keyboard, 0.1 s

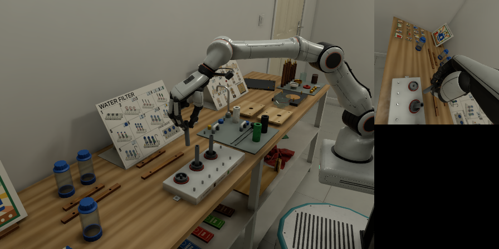R -2 489 997, 1 100 1, -96 1 -29, 8, tips 21 52 176, 34 80 178, 9 82 178, -15 61 79, -31 60 72. Base. Camera 1517, 0 44 90, 100 0 0

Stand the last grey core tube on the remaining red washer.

> a5 f14 s14 x8
